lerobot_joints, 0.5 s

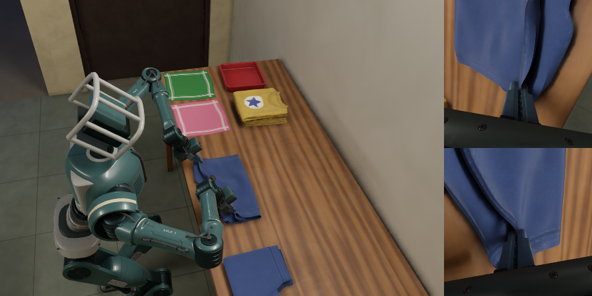R joints 98 40 -108 122 -125 69 -8, 474 -110 28, 53 8 -85, 83 14 53, 2. L joints 99 52 -110 138 -129 77 3, 407 172 29, 53 0 -85, -85 0 -53, 3. Torso joints 254. Base. Camera 113 -1056 1384, 22 67 -71, 97 -26 5
{"right_j1.pos": 97.9, "right_j2.pos": 39.5, "right_j3.pos": -107.7, "right_j4.pos": 121.6, "right_j5.pos": -124.6, "right_j6.pos": 69.0, "right_j7.pos": -7.6, "right_grip.pos": 2, "left_j1.pos": 99.1, "left_j2.pos": 51.7, "left_j3.pos": -110.2, "left_j4.pos": 137.9, "left_j5.pos": -129.1, "left_j6.pos": 77.2, "left_j7.pos": 3.4, "left_grip.pos": 2, "t1.pos": 253.8, "forward.pos": 0.0, "left.pos": 0.0, "turn_left.pos": 0.0}

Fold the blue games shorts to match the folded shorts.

{"right_j1.pos": 97.9, "right_j2.pos": 40.4, "right_j3.pos": -107.8, "right_j4.pos": 123.3, "right_j5.pos": -125.0, "right_j6.pos": 68.9, "right_j7.pos": -7.8, "right_grip.pos": 0, "left_j1.pos": 98.7, "left_j2.pos": 52.2, "left_j3.pos": -110.4, "left_j4.pos": 140.1, "left_j5.pos": -130.0, "left_j6.pos": 78.4, "left_j7.pos": 4.9, "left_grip.pos": 0, "t1.pos": 253.8, "forward.pos": -0.1, "left.pos": 0.0, "turn_left.pos": 0.0}
